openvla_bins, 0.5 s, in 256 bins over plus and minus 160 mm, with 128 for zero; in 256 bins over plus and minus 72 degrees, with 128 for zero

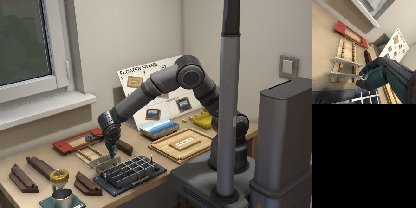R -166 190 1403, 4 91 41, -5 -41 91, 12, tips 13 27 105, 18 51 105, 4 52 105. Base. Camera 749, -4 -93 -36

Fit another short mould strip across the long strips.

99 122 151 126 84 111 40 128 128 128 128 128 128 128 128 128 128 128 128
